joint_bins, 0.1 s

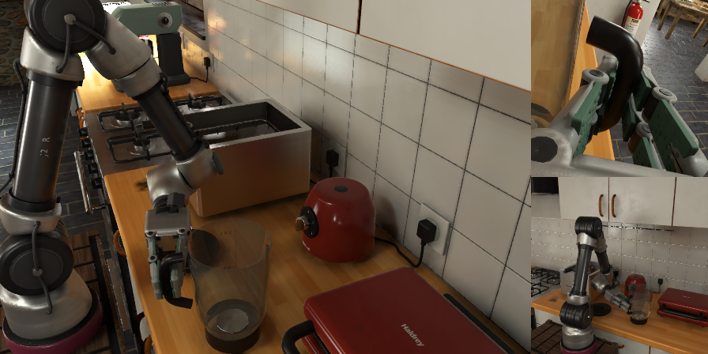R joints -4 13 142 115 -85 -24, 465 -259 141, -28 -93 -25, -96 29 0, 17. Camera 370 -898 676, 35 81 -47, 91 -40 -1

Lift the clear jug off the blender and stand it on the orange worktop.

128 131 128 127 129 131 0
